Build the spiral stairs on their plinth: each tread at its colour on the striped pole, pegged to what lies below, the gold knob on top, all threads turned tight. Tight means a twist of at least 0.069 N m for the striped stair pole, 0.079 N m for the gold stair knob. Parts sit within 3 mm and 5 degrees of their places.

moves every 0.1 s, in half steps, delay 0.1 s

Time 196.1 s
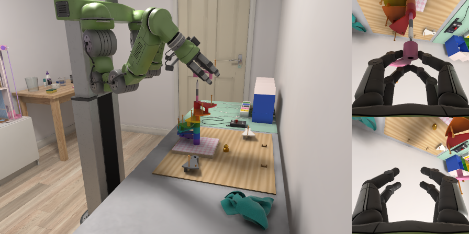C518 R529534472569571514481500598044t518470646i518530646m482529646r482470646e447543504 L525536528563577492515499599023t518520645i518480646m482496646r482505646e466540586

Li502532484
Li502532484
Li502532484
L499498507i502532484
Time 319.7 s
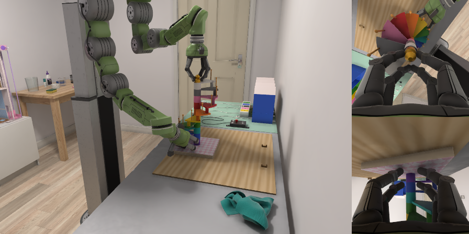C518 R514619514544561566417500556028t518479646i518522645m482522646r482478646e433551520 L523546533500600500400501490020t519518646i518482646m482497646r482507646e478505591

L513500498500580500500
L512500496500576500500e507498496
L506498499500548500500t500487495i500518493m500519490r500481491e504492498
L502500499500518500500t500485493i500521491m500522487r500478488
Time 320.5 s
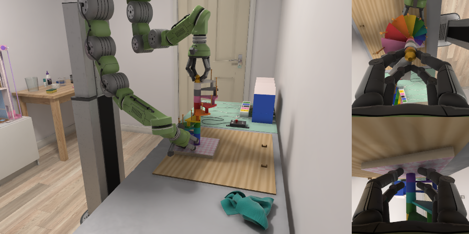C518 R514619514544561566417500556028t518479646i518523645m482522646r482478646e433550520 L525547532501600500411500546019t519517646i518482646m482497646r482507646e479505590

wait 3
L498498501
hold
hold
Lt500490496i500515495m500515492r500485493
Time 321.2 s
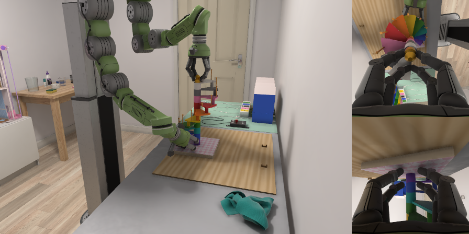C518 R514619514544561566417500556028t518479646i518523645m482522646r482478646e433550520 L525546532501600500411500546022t519518646i518480646m482496647r482508647e479505590

Lt500497499i500505499m500505498r500495498
Lt500501500i500499500m500499500r500501500
Lt500501500m500499500r500501500
Lt500501500i500499500m500499500r500501500
Lt500502500i500498500m500498500r500502500
Lt500506500i500495500m500493500r500507500
Lt500509500i500491500m500485500r500515500
Lt500506500i500493500m500482500
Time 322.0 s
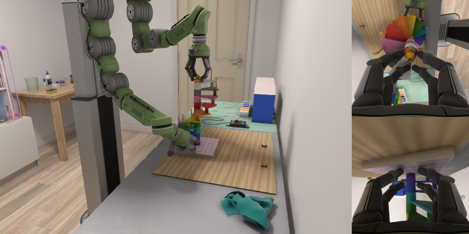C518 R514619514544561566417500556028t518479646i518523645m482522646r482478646e433550520 L525546532501600500411500546034t519525646i518475646m482489647r482515647e479505590

Lt500501500i500497500
Lt500498500i500501500
Li500504500
hold
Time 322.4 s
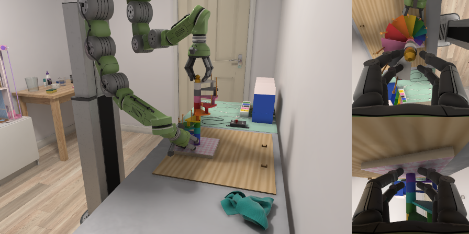C518 R514619514544561566417500556028t518479646i518523645m482522646r482478646e433550520 L525546532501600500411500546037t519525646i518473647m482475647r482524647e479505590

hold
hold
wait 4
L499500503500492500500
L499500503500486500500
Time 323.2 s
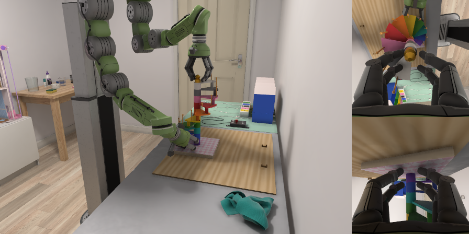C518 R514619514544561566417500556028t518479646i518523645m482522646r482478646e433550520 L525546532501600500411500545034t519525646i518475646m482475647r482525647e479505590

L498500501500490500500
hold
hold
L501500502
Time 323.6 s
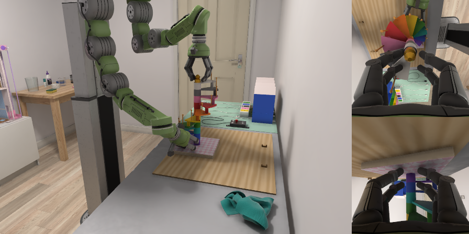C518 R514619514544561566417500556028t518479646i518523645m482522646r482478646e433550520 L525546532501600500408500540034t519525646i518475646m482475647r482525647e479505590

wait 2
L503502501t500498500i500502500m500503500r500497500
Lt500495500i500505500m500505500r500495500
Lm500505500r500495500
Lt500495500i500505500m500505500r500495500
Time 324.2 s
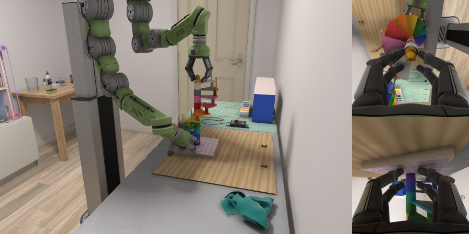C518 R514619514544561566417500556028t518479646i518523645m482522646r482478646e433550520 L525547532501600501408500540027t519521646i518479646m482479647r482521647e479505590

Lt500495500i500505500m500505500r500495500
Lt500495500i500505500m500505500r500495500
Lt500501500i500499500m500505500r500495500
Li500500499m500505500r500495500
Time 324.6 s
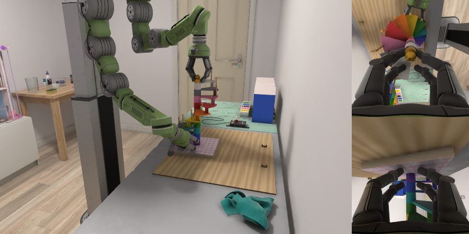C518 R514619514544561566417500556028t518479646i518523645m482522646r482478646e433550520 L525547532501600500408500540022t519519647i518481647m482484647r482515647e479505590

Lm500505500r500495500
Lm500506500r500494500
Lm500506500r500494500
Li500500501m500506500r500494500
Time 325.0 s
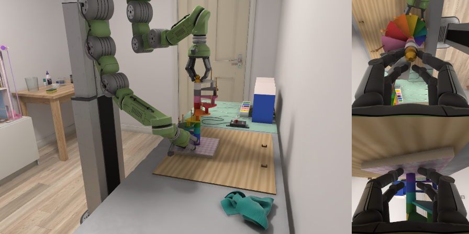C518 R514619514544561566417500556028t518479646i518523645m482522646r482478646e433550520 L525547532501600500408500540024t519520647i518480646m482491647r482509647e479505590

Lm500503499r500497499
Lt500491497i500512496m500511494r500489494
Lt500482493i500524490m500522487r500478487
Lt500477490i500531484m500529482r500471482
Li500530485
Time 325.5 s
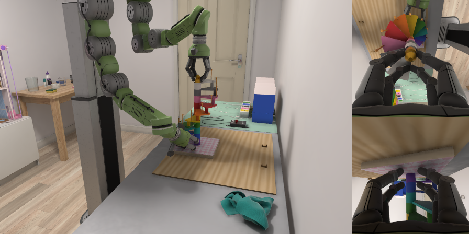C518 R514619514544561566417500556028t518479646i518523645m482522646r482478646e433550520 L525547532501600501408500540019t519517646i518482646m482495645r482505645e479505590

hold
Lr500473483
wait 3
L505498497500548500500e504500496
L512498492500598500500e509498491
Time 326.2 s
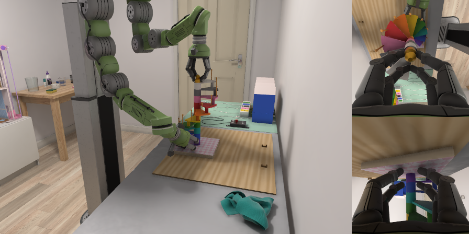C518 R514619514544561566417500556028t518479646i518523645m482522646r482478646e433551520 L525547532501600501410500544018t519517646i518482646m482495645r482505645e479505590

L512498487500616500500e513498487
L510498484501618502500e511496486
L505498484501618502500e509496487
L501498484498618501500e504498489
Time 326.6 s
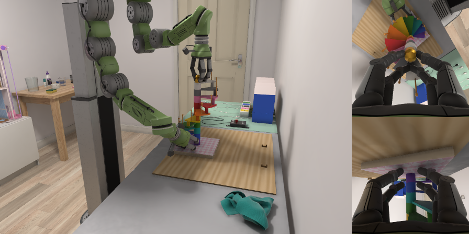C518 R514619514544561566417500556028t518479646i518523645m482522646r482478646e433551520 L528547529500600501475499597018t519517646i518483646m482495645r482505645e482504587

L498498483498618501500e502500490
L494498483500618500500e501498488
L490498485500618500500e497498490
Re500500500 L486498489500618500500e496504493
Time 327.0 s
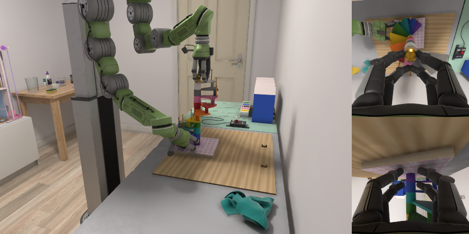C518 R514619514544561566417500556028t518479646i518523645m482522646r482478646e433552520 L527547526500600500559500581018t519517646i518483646m482495645r482505645e482504585

L484498490500618500500e493502495
L482498495500618500500e492500497
L481498498500618500500e492500502
L481498503500618500500e491500504
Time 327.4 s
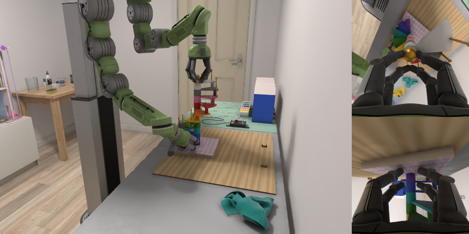C518 R514619514544561566417500556028t518479646i518523645m482522646r482478646e433551520 L523547524501600500600499506018t519517646i518482646m482495645r482505645e480505584

L481498507502618499500e490498507
L483498511502618499500e489500510
Re500502500 L486500512501618502500i500527486e490498512
L487500513501618502500i501525488e493504513
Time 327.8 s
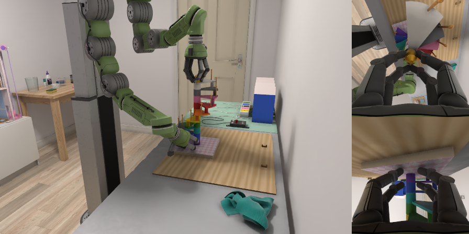C518 R514619514544561566417500556028t518479646i518523645m482522646r482478646e433551520 L520547526501600500568499427004t520513645i518492643m482495645r482505645e478505587

R496514504i500498501 L489500514501618502500m500529483r500471483
R496512504i500497501 L494500514501610502500t499488494i500513494m500528483
R496512504t501499500m500499500r500501500 L496502509501570502500t499496498i500504499m500518490r500482490
R495510507 L494502501500526500500t499510503i500489504m500496498r500502497
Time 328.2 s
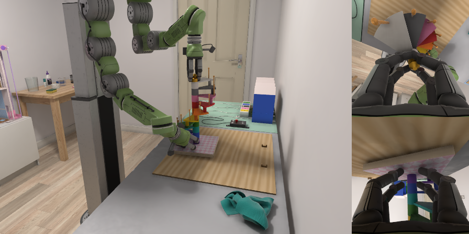C518 R514618514544561566417500556029t517479646i518524646m482522646r482478646e433551520 L520546529500600500494500400000t520505642i518498640m482496645r482506646e477508589

Lt499518504i500479506m500481501r500517500
L498500501500498500500t499520505i500479505m500480501r500519501
Ri500497501 Lt499521505i500484504m500484502r500518502
Rt500501500 Lt498518504i500485504r500513501
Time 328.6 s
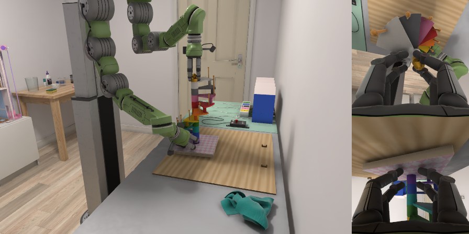C518 R513618514544562566417500556029t518478646i518523645m482521646r482479646e432551521 L520545529501600500489500401017t520517645i518485644m482480646r482519646e477508589

Lt498516503i500485504r500509501
Lt498514502i500484504
Lt497513501i500483504
Ri500499501 Lt497512501i500482504r500501500
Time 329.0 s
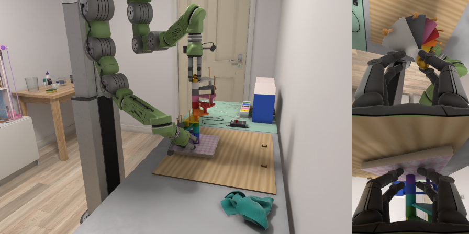C518 R513618514544562566417500556027t518479646i518522645m482521646r482479646e432551521 L520545529502600500490500401027t520525646i518481644m482476646r482529647e477508589

Rt501499500i500500501m500501500r500499500 Li500482504r500500499
Lt499504501i500492503m500502500r500498499
Lt499497499i500503500m500507498r500491498
Rt500500501i500498501m500499500r500501500 Lt499492498i500511498m500513496r500485496
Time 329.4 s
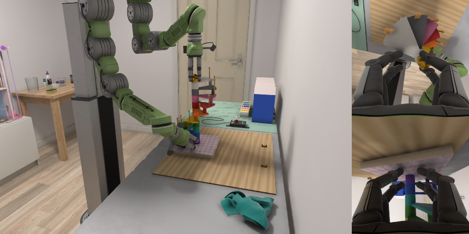C518 R513618514544562565417500556027t518479645i518522645m482521646r482479646e432551521 L520545530502600500490500400033t519525646i518476645m482476646r482529646e477508589

R498512505t500502500i500496500m500496499r500504499 Lt499490498i500515497m500514496r500484496
Lt499495499i500510498m500507498r500489497
Rt501500500i500496500m500498499r500502499 Lt499503502i500500501m500498501r500496500
Rt501499501i500497501m500501501r500499501 L494504496501492502500t499509503i500493503m500492503r500503502
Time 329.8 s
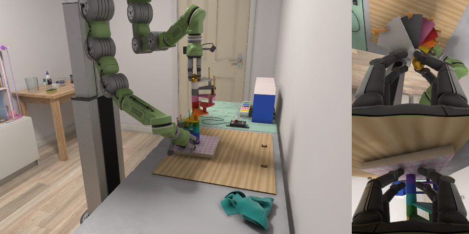C518 R514618514544562565417500556026t518480645i518523645m482518645r482482645e433551521 L520546529501600500490500401008t519512642i518488643m482489643r482516644e477508589

Ri500498501m500502501r500498501 L494502492501468502500i500491503m500491503r500505502
Rt501498501m500503501r500497501 L494504487499444503500t499509503i500493502m500493502
Ri500499501 L496504488499434503500t499507503m500495501r500504501
L497504490500440500500t499506502i500495502
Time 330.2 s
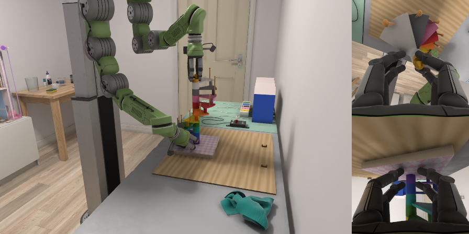C518 R513619514544562566417500556026t518480646i518522645m482520646r482480646e433551520 L520546528501600500518500402021t519519645i518482645m482480646r482519646e477505588

Ri500500501 L496504493500464500500i500496501r500503501
R497508504m500501500r500499500 Lt500503501i500496501m500497501r500504501
R497510504 Lt500502500
R497512504 Li500498500
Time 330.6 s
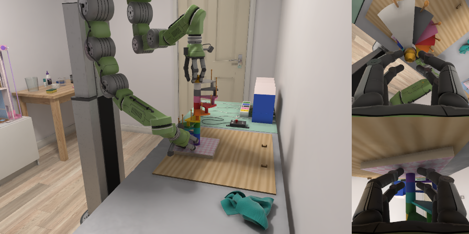C518 R513619514544561566417500556026t518479646i518522645m482521646r482479646e433551520 L519546526500600500539500408032t518524647i518477647m482477646r482523647e477505588

L502500504r500501500
Lm500499500
hold
hold
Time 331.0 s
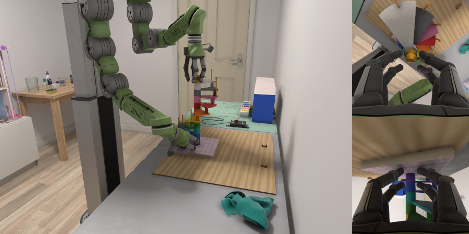C518 R514619514544561566417500556026t518480646i518522645m482522646r482478646e433551520 L520546527500600500539500408034t518525647i518475647m482475647r482525647e477505588

Ri500500501 L497502499
L494502496t500498500i500502500m500503500r500497500
Lt500495500i500505500m500506500r500494500
hold
Lt500495500i500505500m500506500r500494500
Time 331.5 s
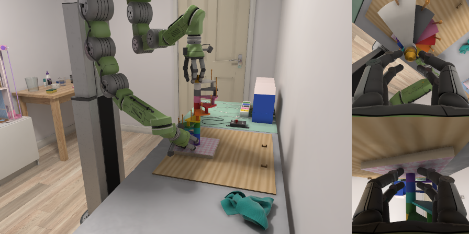C518 R514619514544561566417500556026t518480646i518522645m482522646r482478646e433551520 L519546526500600500539500408028t518522647i518478647m482479647r482521647e477505587

Lt500495500i500505500m500506500r500494500
Lt500495500i500501500m500506500r500494500
Lt500501500m500506500r500494500
L500502500m500506500r500494500
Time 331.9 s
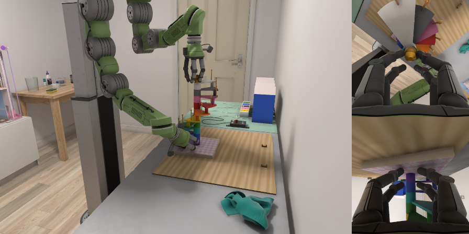C518 R514619514544561566417500556026t518480646i518522645m482522646r482478646e433551520 L519546526500600500539500408023t518519647i518480647m482485647r482515647e477505587

Lm500506500r500494500
Lm500506500r500494500
Lt500499500m500506500r500494500
Lt500495498i500507498m500506497r500494497
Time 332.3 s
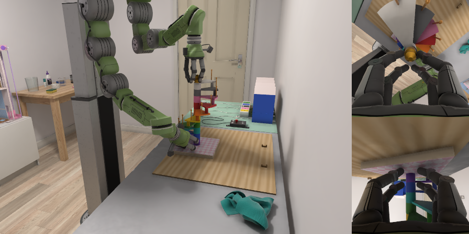C518 R514619514544561566417500556026t518480646i518522645m482522646r482478646e433551520 L519547526500600500539500408025t518520647i518480647m482492647r482508647e477505587

Lt500486495i500520492m500517490r500483490
Lt500478490i500531485m500528482r500472482
Lt500477489i500533483m500530480r500470480
Lt500477489i500533483
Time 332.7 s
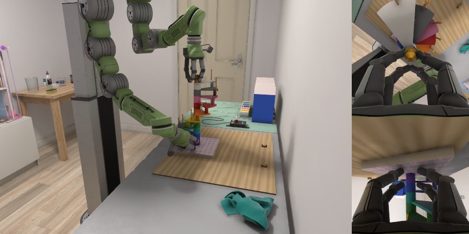C518 R514619514544561566417500556026t518480646i518522645m482522646r482478646e433551520 L519547526500600500539500408019t518517646i518482646m482495645r482505645e477505587

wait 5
L499496498
hold
hold
L498498505500534500500
L496498511500570500500
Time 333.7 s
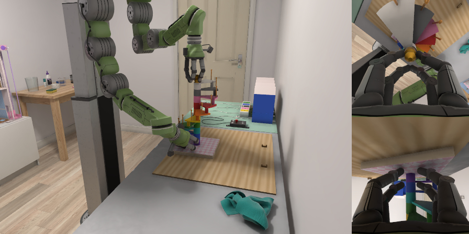C518 R514619514544561566417500556026t518480646i518522645m482522646r482478646e433551520 L519547526500600500530500405019t518517646i518482646m482495645r482505645e477506588

L498498514499582498500
L500498513499578498500
L499496507500550500500
hold
